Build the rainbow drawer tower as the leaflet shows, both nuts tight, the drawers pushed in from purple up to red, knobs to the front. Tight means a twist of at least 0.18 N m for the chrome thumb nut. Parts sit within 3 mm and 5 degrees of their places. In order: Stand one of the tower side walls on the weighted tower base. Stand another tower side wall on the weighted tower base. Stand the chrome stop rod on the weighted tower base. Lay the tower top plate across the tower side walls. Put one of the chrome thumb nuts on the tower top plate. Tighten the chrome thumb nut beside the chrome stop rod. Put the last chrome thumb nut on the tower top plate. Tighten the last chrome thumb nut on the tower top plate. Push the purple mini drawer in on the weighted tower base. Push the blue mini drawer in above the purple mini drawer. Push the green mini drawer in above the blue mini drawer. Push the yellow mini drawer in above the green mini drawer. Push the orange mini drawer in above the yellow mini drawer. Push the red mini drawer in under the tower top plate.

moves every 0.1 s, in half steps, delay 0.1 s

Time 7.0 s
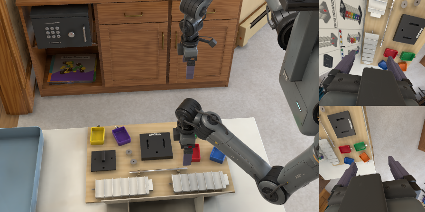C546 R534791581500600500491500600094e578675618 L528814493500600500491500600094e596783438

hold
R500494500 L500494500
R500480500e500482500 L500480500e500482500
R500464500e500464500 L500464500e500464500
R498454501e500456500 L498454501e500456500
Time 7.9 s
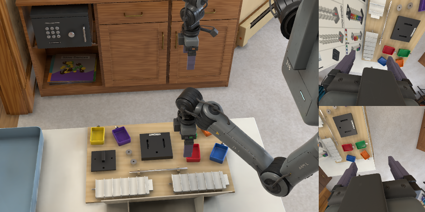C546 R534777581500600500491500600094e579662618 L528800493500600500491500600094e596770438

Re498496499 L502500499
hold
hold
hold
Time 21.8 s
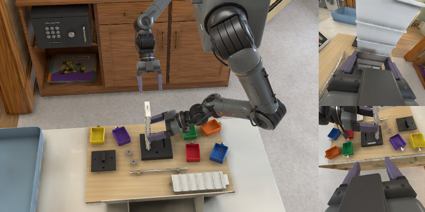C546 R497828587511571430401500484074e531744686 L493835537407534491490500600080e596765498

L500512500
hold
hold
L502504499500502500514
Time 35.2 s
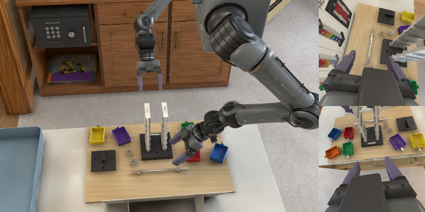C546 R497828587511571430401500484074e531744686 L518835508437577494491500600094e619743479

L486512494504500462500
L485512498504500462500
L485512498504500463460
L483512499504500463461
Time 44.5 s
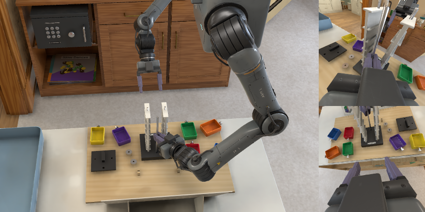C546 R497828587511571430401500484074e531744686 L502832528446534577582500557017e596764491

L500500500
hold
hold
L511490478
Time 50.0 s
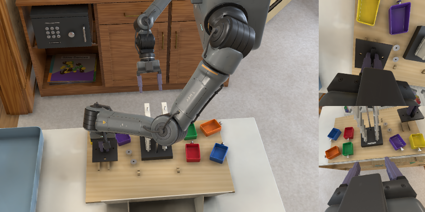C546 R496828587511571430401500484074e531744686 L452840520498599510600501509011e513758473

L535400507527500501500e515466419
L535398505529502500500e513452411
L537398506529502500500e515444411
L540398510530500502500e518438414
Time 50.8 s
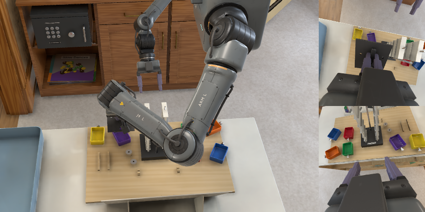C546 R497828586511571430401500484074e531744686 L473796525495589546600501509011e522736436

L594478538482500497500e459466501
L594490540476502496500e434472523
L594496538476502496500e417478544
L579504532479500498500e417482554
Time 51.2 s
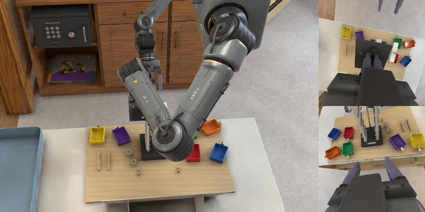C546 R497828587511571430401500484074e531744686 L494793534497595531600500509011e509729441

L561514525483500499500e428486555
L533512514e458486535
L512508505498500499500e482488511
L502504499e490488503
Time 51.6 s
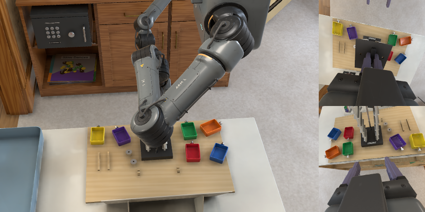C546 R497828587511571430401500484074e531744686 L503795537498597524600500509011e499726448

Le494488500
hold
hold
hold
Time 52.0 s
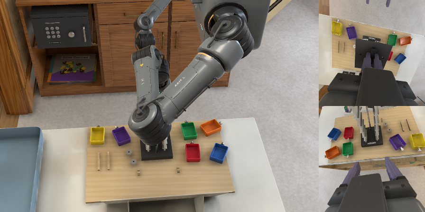C546 R497828587511571430401500484074e531744686 L503796537498597524600500509011e498725448

hold
L500506500e498496501
L499512498e497492503
L498514499e496490501
L498512501500500500500e496494501
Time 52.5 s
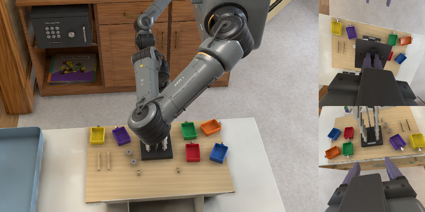C546 R497828587511571430401500484074e531744686 L502797537498597524600500509011e497723448

Le499498498
L501500502502500501500
L501502502496500499500e478488519
L501506502485500498500e444472553
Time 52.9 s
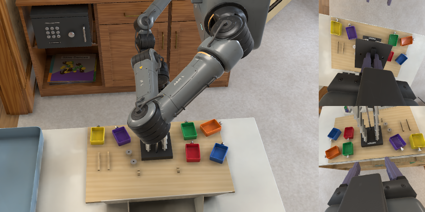C546 R497828587511571430401500484074e531744686 L502799537498597524600500509011e495722449

L497508505479500498500e433468573
L499508502477500498500e438470577
L500506500477500498500e445468580
L500504500479500500500e454468575
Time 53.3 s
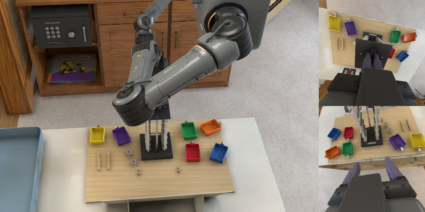C546 R497828587511571430401500484074e531744686 L502801538499600508600500509011e482715466

L500502500487500499500
L500502500
Le497494503
hold
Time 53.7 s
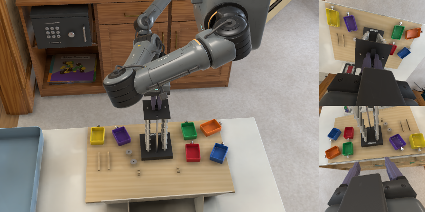C546 R497828587511571430401500484074e531744686 L502801538499600500600501509011e479713472

hold
hold
hold
L500508500e499498504
L500518500498502499500e496498509
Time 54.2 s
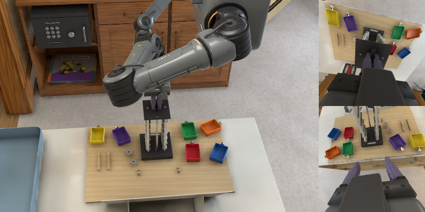C546 R497828587511571430401500484074e531744686 L502801538499600501600501509011e478712472

Le496498509
L500504500
hold
hold
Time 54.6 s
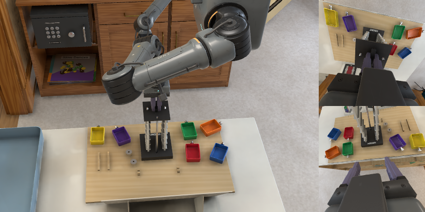C546 R497828587511571430401500484074e531744686 L502803538500600500600500508011e478712473

L500504500500500500510
L500504500500500500509
hold
hold
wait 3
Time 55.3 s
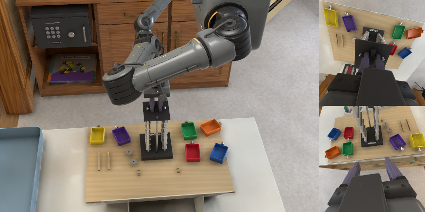C546 R497828587511571430401500484074e531744686 L502804538500600500600500508020e478712473

hold
L500472500e486458510
L493446498500498500500e477414513
L463452487500492500500e489416491
L434472479500484500500e505444465
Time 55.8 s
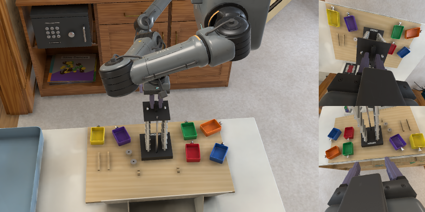C546 R496828587511571430401500484074e531744686 L500796537499600500600501510020e475699474

L413490472499480498500
L402500469499478498500
L400510468500476500500
L404520469501474502500
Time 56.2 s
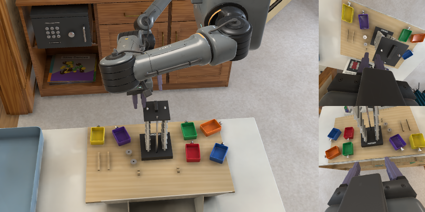C546 R497828587511571430401500484074e531744686 L483794532500600499597500523020e478695466

L423548476500472500500
L443578483500472500524
L469598492501474502500
L487604497501476502500
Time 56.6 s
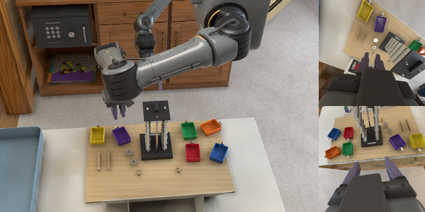C546 R497828587511571430401500484074e531744686 L465808526501600500589499545020e480705464

L499608502501476502500
L505608503501476502500
L529598507501476502500e516566519
L549588511501476502500e519560516
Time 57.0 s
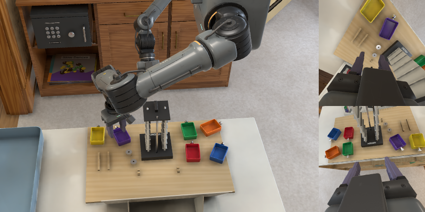C546 R497828587511571430401500484074e531744686 L465831526500600500579500561044e482720469

L549580511500480500500e521556515
L538568508500488500500e519546516
L518542505e511528509
L504518501e505510503
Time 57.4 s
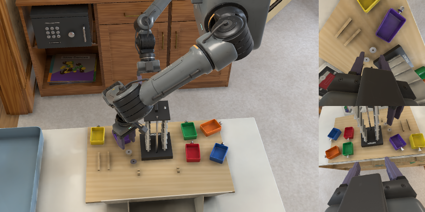C546 R497828587511571430401500484074e531744686 L474847528500600500571500570044e486730472

L500506500e502502499
hold
hold
hold
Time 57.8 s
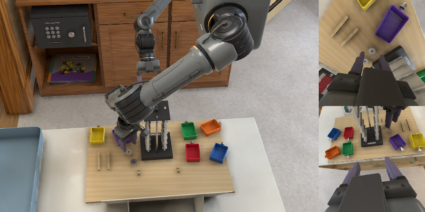C546 R497828587511571430401500484074e531744686 L474849528500600500571500570044e486731473

hold
L500532500
L502560499500498500500
L504558501
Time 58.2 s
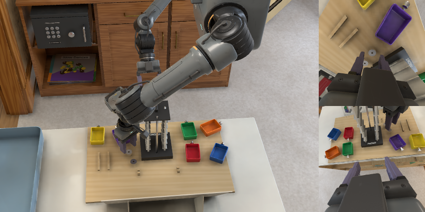C546 R496828586511571430401500484074e531744686 L474854528500600500571500570044e487732474

L500540500
L498520501
hold
hold
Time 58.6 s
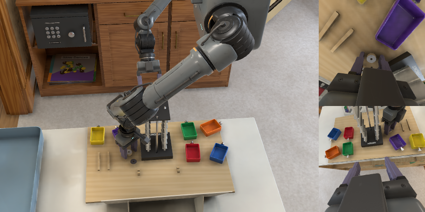C546 R497828587511571430401500484074e531744686 L474861528500600500570500571044e489738478

L500500500501500502460
L500500500501500502460
L500500500500500500460
hold
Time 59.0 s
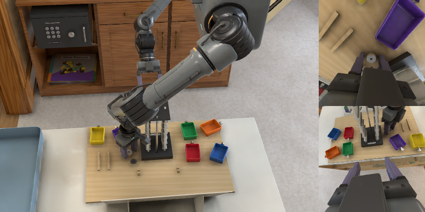C546 R497828587511571430401500484074e531744686 L474861528499600500570500571033e489738477

L500500500500500500467
L500500500
hold
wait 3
L493454498e483468484
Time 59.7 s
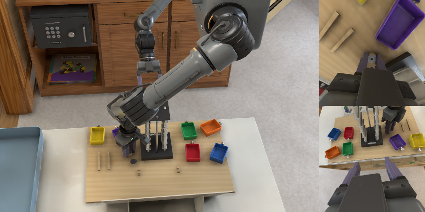C546 R497828587511571430401500484074e531744686 L474861528499600500570500571026e489738477

L482410497e474442466
L468396490e475436463
L466398491e479438469
L474396497e482438472
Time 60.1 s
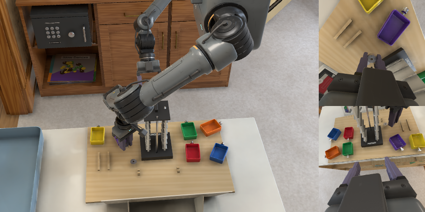C546 R497828587511571430401500484074e531744686 L470843527499600500571501571026e484725470

L484394500e485440475
L497392503499500498500e489442476
L508392506e490442480
L512394507e491442484
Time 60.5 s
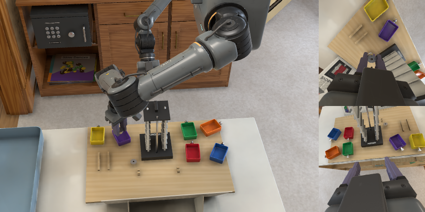C546 R497828587511571430401500484074e531744686 L467819527499600500570500571026e481712464

L515394508e490436488
L528402513e487426497
L547416520e483420513
L573454530e481446530
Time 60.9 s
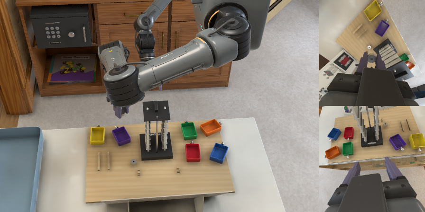C546 R496828586511571430401500484074e531744686 L472797530499600500570500571026e479696464

L590492533e483490536
L588518532e485522537
L572528526e488532541
L540522516
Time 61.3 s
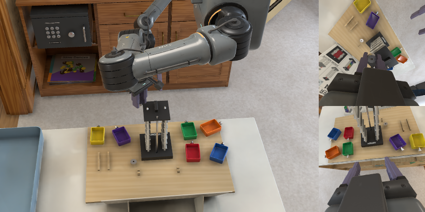C546 R497828587511571430401500484074e531744686 L491796536500600500570500571026e475698472

L512512505
L499506498
hold
hold
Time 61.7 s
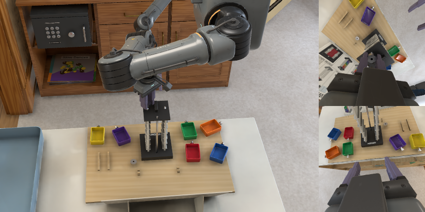C546 R497828587511571430401500484074e531744686 L494798538500600500571500571026e475699473

L500500500
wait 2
L500504500
L500510500
L500516500
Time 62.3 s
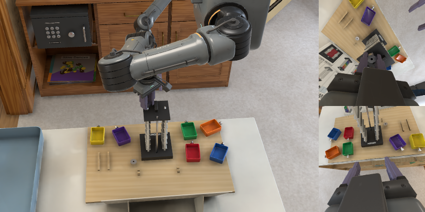C546 R497828587511571430401500484074e531744686 L494799538500600500570500571026e475700473

L502518499
hold
L500502500
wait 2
L500502500500546500500
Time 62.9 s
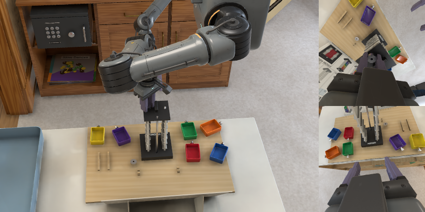C546 R497828587511571430401500484074e531744686 L494802538500600500570500571026e476702473

L500502500500590500500
L500502500500604500500e493476512
L500502500500604500500
L500502500500604500500
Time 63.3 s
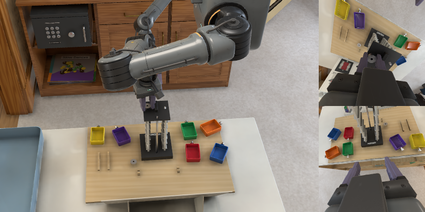C546 R497828587511571430401500484074e531744686 L494802538500600500599500514026e474698476

L500502500500606500500
L500502500500606500500e494476514
L500502500500604500500
L502502499500604500500
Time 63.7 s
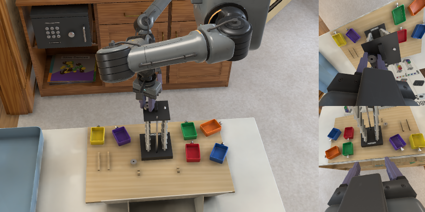C546 R497828587511571430401500484074e531745686 L494802538500600500579500439026e473693478

L502502499500604500500e493474519
L502502499500604500500
L500502500500604500500
L500502500500606500500
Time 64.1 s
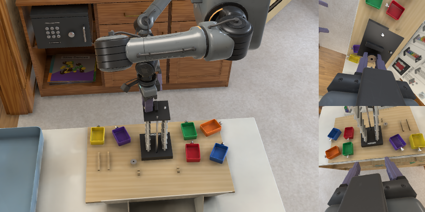C546 R496828587511571430401500484074e531744686 L494802538500600500511500401026e472688482

L502502499500604500500e497476526
L502502499500604500500e498482521
L502502499500604500500e500504500
L500502500500604500500
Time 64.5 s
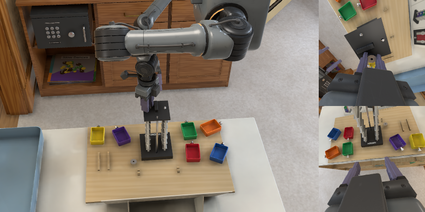C546 R496828587511571430401500484074e531745686 L494802538500600500443500417026e472684485

L499502498500604500500e500502500
L499502498500604500500e500504500
L500502500500604500500
L500502500500606500500e500504500
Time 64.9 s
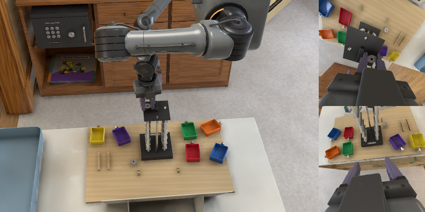C546 R497828587511571430401500484074e531744686 L494802538500600500400500493026e472684486

L500502500500606500500e500504494
L500502500500604500500e499498504
L500502500500604500500e500506500
L500502500500604500500
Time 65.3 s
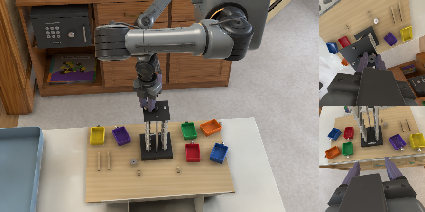C546 R497828587511571430401500484074e531744686 L494802538500600500426500568026e472684485

L500502500500596500500
L500502500500560500500
hold
hold
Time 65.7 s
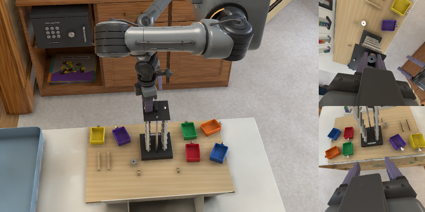C546 R497828587511571430401500484074e531744686 L494802538500600500474500597026e472682487

L500502500500500500500
hold
L500502500500500500510
L500502500500498500506
hold
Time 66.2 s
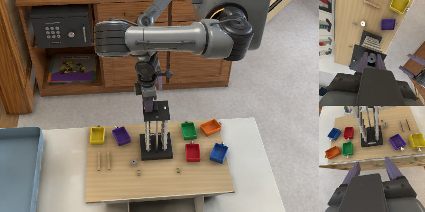C546 R497828587511571430401500484074e531744686 L494802538500600500475500597031e472682487

hold
hold
hold
L500496500
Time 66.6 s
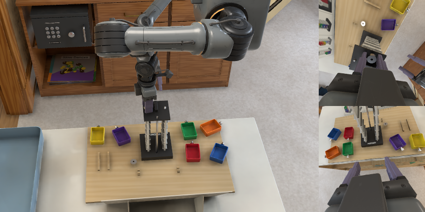C546 R497828587511571430401500484074e531744686 L494802538500600500474500597032e472683487

L500484500
L500474500500492500500
L500482500500454500500
L500496500500414500500
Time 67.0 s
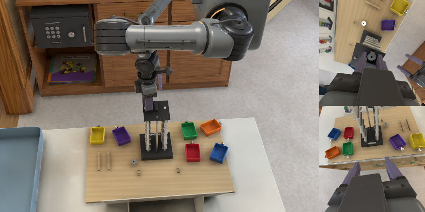C546 R497828587511571430401500484074e531744686 L494798538500600500460500591032e472680485

L500500500500396500500
L500500500500392500500
L500500500498390501500
L500500500498392501500
